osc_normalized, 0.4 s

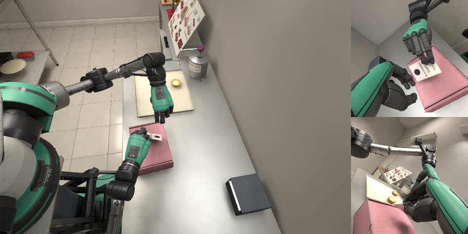R 411 124 128, 27 66 -70, 26 65 71, 0, tips 15 44 123, 24 54 125, 6 56 125, -10 42 56, -22 42 51. L 483 193 153, -1 0 -100, -10 99 0, 14, tips 15 -32 124, 24 -61 125, 6 -62 126, -10 -40 66, -22 -39 60. Base. Camera 467 -219 740, 12 56 -82, 99 -16 3

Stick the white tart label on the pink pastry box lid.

[-0.014, -0.092, -0.036, 0.000, 0.000, 0.000, 0.99, 0.000, 0.000, 0.000, 0.000, 0.000, 0.000, 0.000, 0.000, 0.000, 0.000, 0.000, 0.000, 0.000, 0.000, 0.000, 0.000, 0.000, 0.000, 0.000, 0.000, 0.000, 0.70, 0.000, 0.000, 0.000, 0.000, 0.000, 0.000, 0.000, 0.000, 0.000, 0.000, 0.000, 0.000, 0.000, 0.000, 0.000, 0.000, 0.000, 0.000]
